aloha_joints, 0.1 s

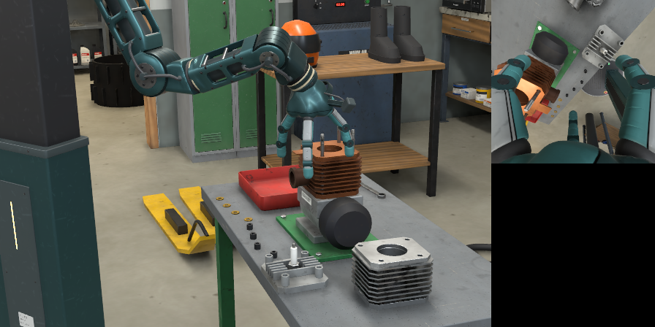R joints 80 20 90 30 -78 139, 220 -451 227, 6 -2 -100, -80 60 -6, 143, tips 0 -80 153, 69 40 152, -69 40 153. Torso joints 828. Base. Camera -1030 -1163 664, 78 55 -30, 57 -82 -3
[1.403, 0.357, 1.568, 0.523, -1.364, 2.431, 0.97, 0.000, -0.080, 0.153, 0.069, 0.040, 0.152, -0.069, 0.040, 0.153, 0.828, 0.000, 0.000, 0.000]

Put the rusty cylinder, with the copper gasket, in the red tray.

[1.368, 0.362, 1.621, 0.498, -1.391, 2.484, 0.97, 0.000, -0.079, 0.153, 0.069, 0.040, 0.153, -0.070, 0.040, 0.153, 0.828, 0.000, 0.000, 0.000]
